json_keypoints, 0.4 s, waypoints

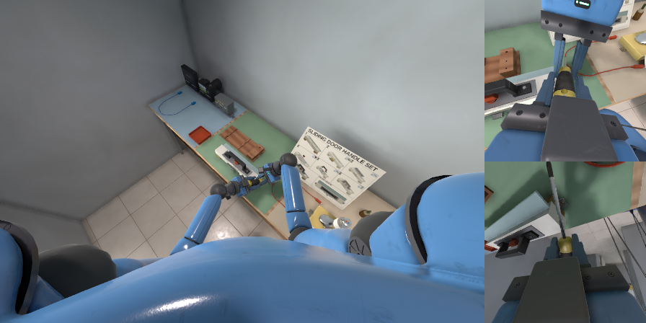R 449 -140 881, 3 47 -88, -94 -29 -18, 26. L 435 -106 895, 34 -80 -50, -94 -29 -18, 40. Base. Camera 98 -7 1684, 51 -5 -86, -10 -100 0
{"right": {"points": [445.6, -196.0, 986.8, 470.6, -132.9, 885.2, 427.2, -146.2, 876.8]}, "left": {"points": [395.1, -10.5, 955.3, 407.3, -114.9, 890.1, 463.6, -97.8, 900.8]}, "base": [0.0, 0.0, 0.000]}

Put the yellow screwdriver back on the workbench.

{"right": {"points": [445.5, -196.0, 987.5, 466.3, -134.3, 885.0, 431.3, -144.9, 878.2]}, "left": {"points": [395.1, -10.3, 955.6, 404.0, -115.8, 890.0, 466.8, -96.9, 902.0]}, "base": [-0.2, 0.0, 0.000]}
